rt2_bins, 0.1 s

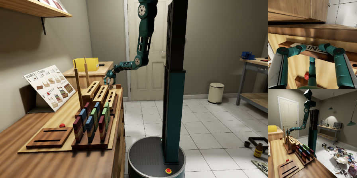R 451 -248 41, 36 2 -93, -83 45 -32, 33, tips 0 -29 150, 25 15 154, -13 8 152. Base. Camera 132 1127 472, 5 -95 -32, -100 -4 -3

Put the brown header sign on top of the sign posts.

0 129 129 137 128 128 128 224 128 128 128 128 128 128 128 128 128 128 128 128
